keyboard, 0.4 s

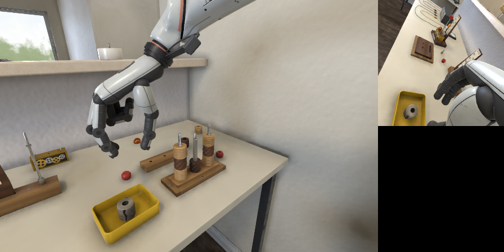R -137 182 364, -1 100 0, -95 -1 -30, 46, tips 22 32 177, 34 100 179, 9 100 178, -14 58 91, -31 56 82. Base. Camera 360, 0 36 93, 100 1 0

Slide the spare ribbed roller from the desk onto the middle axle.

> d34 f7 w84 e12 ring 0 -1 2 little 0 -1 2
